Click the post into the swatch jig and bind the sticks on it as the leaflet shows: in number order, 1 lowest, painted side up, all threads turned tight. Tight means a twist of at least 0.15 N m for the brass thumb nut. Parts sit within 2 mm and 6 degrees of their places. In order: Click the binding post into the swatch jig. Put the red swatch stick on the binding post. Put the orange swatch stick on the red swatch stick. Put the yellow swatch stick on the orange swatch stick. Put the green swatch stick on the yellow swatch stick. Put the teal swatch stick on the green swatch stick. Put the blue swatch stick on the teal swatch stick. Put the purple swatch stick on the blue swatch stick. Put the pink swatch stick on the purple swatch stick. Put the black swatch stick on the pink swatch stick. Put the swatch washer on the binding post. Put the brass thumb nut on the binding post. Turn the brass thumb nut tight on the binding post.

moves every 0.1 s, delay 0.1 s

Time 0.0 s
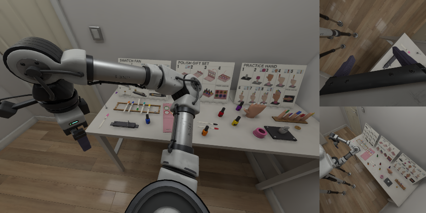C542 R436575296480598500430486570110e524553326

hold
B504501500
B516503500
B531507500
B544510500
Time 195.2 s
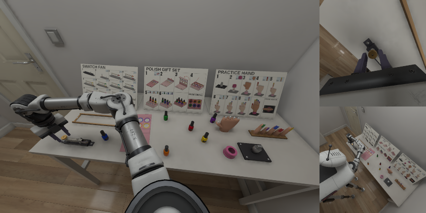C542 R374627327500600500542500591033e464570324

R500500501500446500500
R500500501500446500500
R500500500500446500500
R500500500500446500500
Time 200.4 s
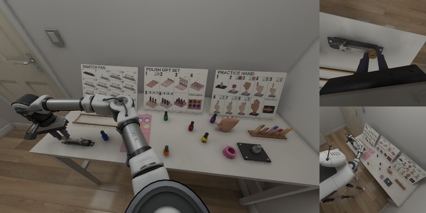C542 R374627327499600500405499470024e464574324

R501500500500508499500
R501500500500513499500
R501500500500512500500
R501500500500508500500
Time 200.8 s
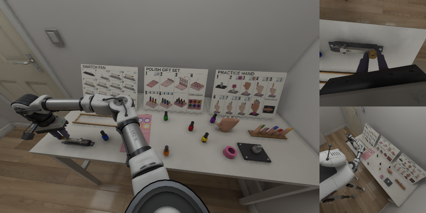C542 R374627327500600500401500483024e464573324

R501500500500501499500
R501500500500495499500
R501500500500492499500
R501500500500492500500
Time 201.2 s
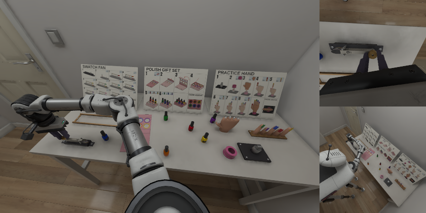C542 R374627327499600500401499483024e464573324

R501500500500495500500
R501500500500498499510
R500500500500499499509
hold
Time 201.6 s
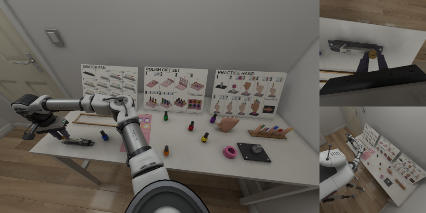C542 R374627327499600500403499477024e464573324

hold
hold
hold
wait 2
R500494500
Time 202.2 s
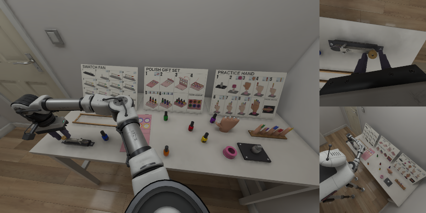C542 R374627327500600500403500477033e464573324

R500488500
R500491500
R500497500
hold
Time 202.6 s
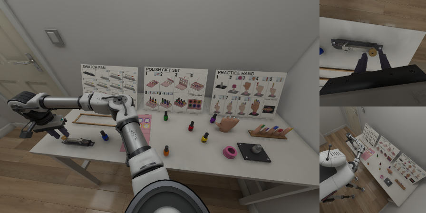C542 R374624327500600500403500477033e464572324

R500500500500500500481
hold
hold
hold
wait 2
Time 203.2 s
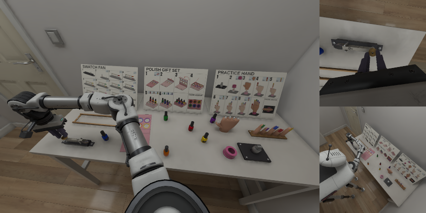C542 R374623327500600500403500477014e464572324

R500501500
R500502500
R500504500
R500504500
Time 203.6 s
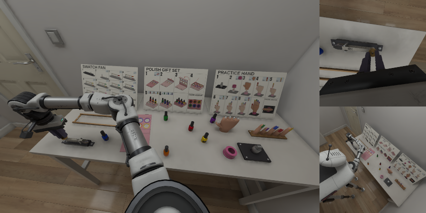C542 R374624327500600500403500477014e464572324

R500503500
hold
hold
R501504500
R501506500
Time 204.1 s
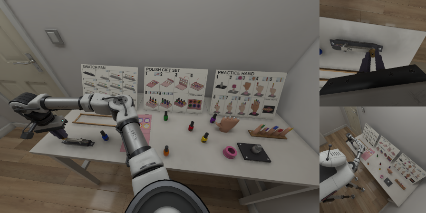C542 R374625327500600500403500477014e464572324

R501508500
R500510500
hold
hold
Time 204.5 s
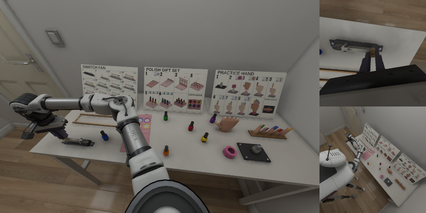C542 R374625327499600500403499477014e463573324

R500506500
R500502500
R500498500
R500494500500500500519
R500494500
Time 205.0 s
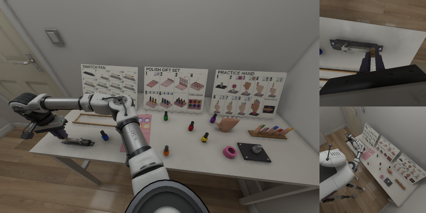C542 R374625327500600500403500477014e464572324

hold
hold
R500501500
R500506500
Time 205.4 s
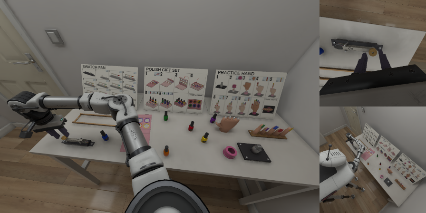C542 R374623327500600500403500477033e464572324

R500510500
R500509500
R500505500
hold
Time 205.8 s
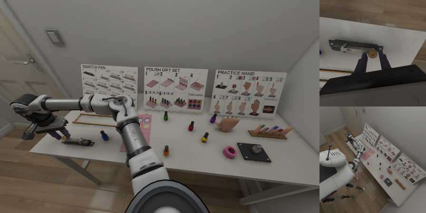C542 R374627327500600500403500477033e464573324

hold
hold
R500500500500500500467
hold
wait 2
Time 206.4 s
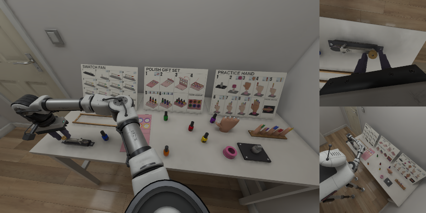C542 R374627327500600500403500477027e464573324

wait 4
R501499500
R501498500
hold
hold
hold
R501500500500522500500
R501502500500545500500
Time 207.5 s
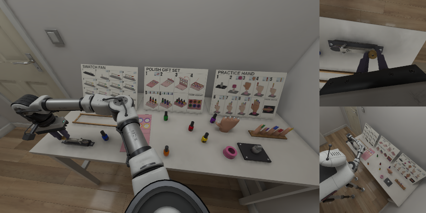C542 R374627327500600500403500477024e464573324

R501502500500553500500
R501502500500553500500
R501502500500553500500
R501502499500550500500
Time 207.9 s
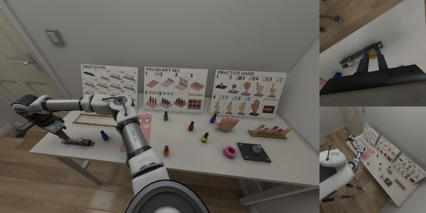C542 R374627327500600500411500547024e464572324

R501502499500532500500
hold
hold
hold
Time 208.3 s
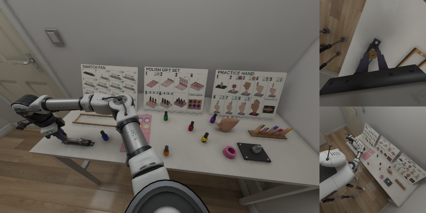C542 R374627327499600500442499582024e464572324

R500502500500522499500
R500502499500540499500
R500502499500529500500
R501502499500511500500
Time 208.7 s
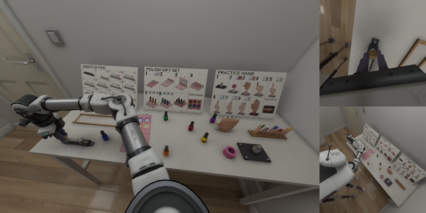C542 R374627327500600500468500595024e464571324

hold
hold
R500502499500522500500e499504500
R500502499500539500500
